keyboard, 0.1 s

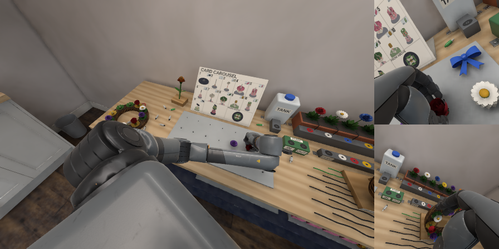R 552 230 35, 0 100 0, 71 0 71, 96, tips 17 -13 122, 29 106 123, 6 107 125, -18 107 121. L 345 602 345, 0 100 -1, -15 -1 -99, 29, tips 17 -24 123, 26 -70 124, 6 -70 124, -13 -40 61. Base. Head 45 50. Camera 649, 0 76 64, 100 0 0

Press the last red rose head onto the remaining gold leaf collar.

L> r3 x16
